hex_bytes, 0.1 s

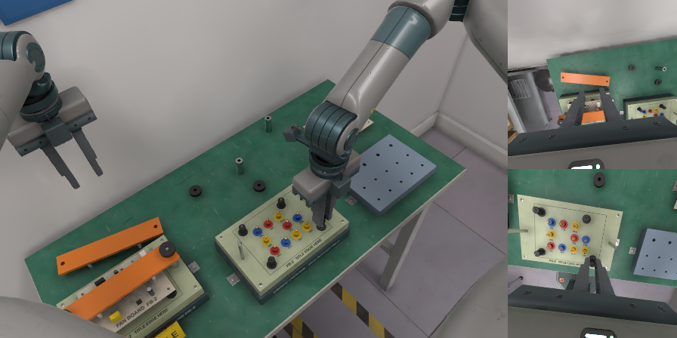R 92 717 454, 0 100 0, 79 0 61, 13. L -362 559 468, 0 100 0, 79 0 61, 35. Base. Camera 819, -6 77 64, 100 7 0

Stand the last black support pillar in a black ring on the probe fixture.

802800819800800800FF0800800800800800800B90800800800
